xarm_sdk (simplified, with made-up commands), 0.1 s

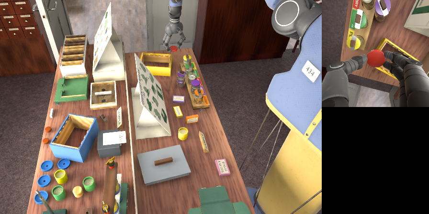R 142 -965 970, -1 0 -100, 100 -2 -1, 42, tips 0 -33 176, 15 32 178, -15 32 178. Base. Camera 838 366 1956, -29 -64 -72, -91 41 0
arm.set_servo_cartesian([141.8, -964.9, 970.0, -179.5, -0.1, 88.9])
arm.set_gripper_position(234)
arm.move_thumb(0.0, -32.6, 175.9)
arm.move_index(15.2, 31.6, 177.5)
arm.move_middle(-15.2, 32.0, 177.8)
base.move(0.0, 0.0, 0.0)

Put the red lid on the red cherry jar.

arm.set_servo_cartesian([139.6, -952.8, 969.2, -179.6, -0.1, 89.9])
arm.set_gripper_position(153)
arm.move_thumb(0.0, -6.7, 166.4)
arm.move_index(15.2, 11.3, 171.6)
arm.move_middle(-15.2, 10.0, 170.9)
